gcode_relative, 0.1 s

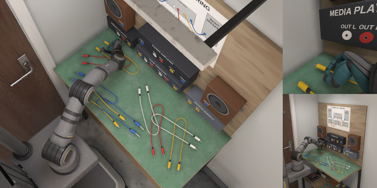R 606 326 25, -13 68 -72, 98 21 2, 0, tips 15 29 91, 16 42 92, 6 38 53. Base. Camera 93 -473 1593, 26 28 -92, 73 -68 0

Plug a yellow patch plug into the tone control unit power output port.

G91 G1 X-3.0 Y-11.8 Z5.5 A1.3 B-1.6 C-2.0 S0.0
